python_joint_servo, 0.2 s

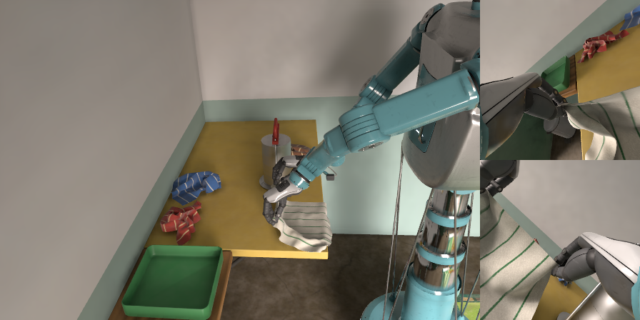R joints 33 24 -80 69 -60 -46 120, 536 -117 107, 64 9 -77, 76 11 64, 0, tips 14 39 125, 23 49 125, 4 47 125. L joints 72 4 -127 65 -147 65 -55, 536 99 108, 14 7 -99, -89 -42 -16, 0, tips 11 -41 125, 23 -45 124, 4 -50 127. Torso joints 472. Base. Camera 447 1077 865, 15 -86 -48, -99 -13 -8
right.servo_j([0.584, 0.417, -1.400, 1.210, -1.051, -0.802, 2.100])
right.gripper.move(0.000)
right.move_thumb(0.014, 0.039, 0.125)
right.move_index(0.023, 0.049, 0.125)
right.move_middle(0.004, 0.047, 0.125)
left.servo_j([1.256, 0.067, -2.210, 1.132, -2.565, 1.137, -0.954])
left.gripper.move(0.000)
left.move_thumb(0.011, -0.041, 0.125)
left.move_index(0.023, -0.045, 0.124)
left.move_middle(0.004, -0.050, 0.127)
torso.move(0.472)
base.move(0.000, 0.000, 0.000)

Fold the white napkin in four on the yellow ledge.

right.servo_j([0.577, 0.457, -1.388, 1.311, -1.001, -0.825, 2.023])
right.move_thumb(0.017, 0.056, 0.118)
right.move_index(0.020, 0.037, 0.120)
right.move_middle(0.005, 0.042, 0.123)
left.servo_j([1.310, 0.119, -2.212, 1.252, -2.565, 1.135, -0.970])
left.move_thumb(0.017, -0.059, 0.118)
left.move_index(0.020, -0.037, 0.120)
left.move_middle(0.005, -0.041, 0.122)
